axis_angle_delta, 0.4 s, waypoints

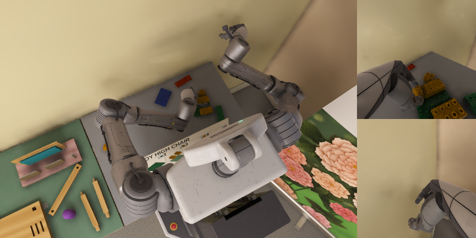R 602 -398 303, 67 12 -73, 17 -98 -1, 26, tips 14 21 134, 16 80 135, 7 47 80, -11 43 71. L 452 -180 38, -7 -33 -94, -98 22 0, 14, tips 15 -28 134, 16 -69 135, 7 -48 68, -11 -46 61. Base. Camera 16 186 1335, 28 -18 -94, -45 -89 4

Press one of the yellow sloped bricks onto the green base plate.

right position: 0.0 0.0 0.0; rotation: -1.00 0.02 -0.02 0.1; gripper: 2.6; thumb: 0.0 0.0 0.0; index: 0.0 0.0 0.0; middle: 0.0 0.0 0.0; ring: 0.0 0.0 0.0
left position: 0.0 0.0 -0.4; rotation: 0.78 -0.29 -0.55 2.3; gripper: 0.0; thumb: 0.4 -3.8 -1.6; index: 0.7 3.7 -1.8; middle: 0.0 0.0 0.0; ring: 0.0 0.0 0.0
base: 0.0 0.0 0.0
